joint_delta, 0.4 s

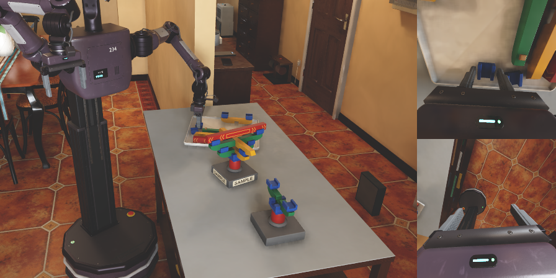R joints -6 146 26 103 -84 57 124, 409 -305 496, 0 1 -100, 0 -100 -1, 110. L joints 89 120 -127 113 -53 -13 -61, 168 506 31, 1 0 -100, 66 -75 1, 48. Torso joints 812. Base. Camera 1642 -834 977, -64 61 -46, 68 73 2

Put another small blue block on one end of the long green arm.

L501496498497500501502452 B500500500
